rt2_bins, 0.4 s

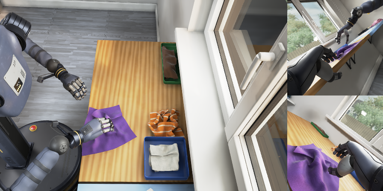R 455 -107 830, 44 35 -83, 65 51 56, 46, tips 15 16 124, 21 77 125, 4 77 125, -12 78 122, -28 80 110. L 307 98 772, 54 -53 -65, -46 46 -76, 45, tips 14 -17 124, 21 -77 125, 4 -77 125, -13 -78 121, -27 -79 109. Base. Camera 577 -668 1846, 4 59 -80, 100 0 5

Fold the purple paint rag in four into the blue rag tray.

0 111 100 119 143 110 151 137 128 128 128 128 128 128 128 127 128 128 128 128 128 128 128 145 117 133 135 136 122 123 128 129 128 128 126 128 128 126 128 128 127 128 128 126 128 128 128 128
